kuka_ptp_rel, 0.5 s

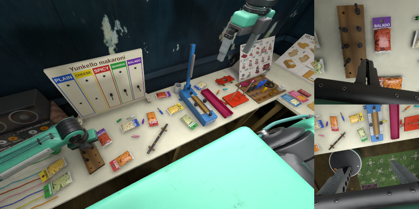R joints 14 112 7 119 119 -97 30, 394 -442 520, 0 0 -100, 1 -100 0, 110. L joints 59 42 -85 115 54 -83 -106, 502 163 113, 14 0 -99, -1 -100 0, 4. Torso joints 700. Base. Camera 135 -22 746, 57 -28 -78, -43 -90 1

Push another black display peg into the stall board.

L: PTP_REL {A1 -0.70, A2 -2.57, A3 -2.26, A4 3.98, A5 -22.90, A6 0.41, A7 8.71}
L: GRIP(0.2)
